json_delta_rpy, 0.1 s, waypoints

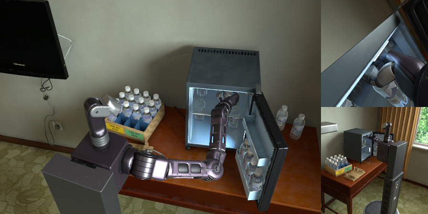R 683 -350 404, 86 50 -12, 50 -86 0, 23, tips 11 20 104, 20 56 105, 5 55 105, -8 34 52, -17 33 46. Base. Camera -616 -550 1425, 69 30 -66, 38 -93 -3

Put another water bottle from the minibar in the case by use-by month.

{"arm": {"position": {"x": -19.7, "y": -4.1, "z": 2.2}, "rotation": {"roll": 0.0, "pitch": -0.1, "yaw": 0.1}, "grip": 0.11, "thumb": {"thumb_x": 3.2, "thumb_y": 19.2, "thumb_z": -5.6}, "index": {"index_x": -1.4, "index_y": -10.1, "index_z": -2.8}, "middle": {"middle_x": -0.3, "middle_y": -9.6, "middle_z": -3.9}, "ring": {"ring_x": 0.0, "ring_y": 0.0, "ring_z": -1.3}, "little": {"little_x": -0.1, "little_y": 0.0, "little_z": -1.3}}}
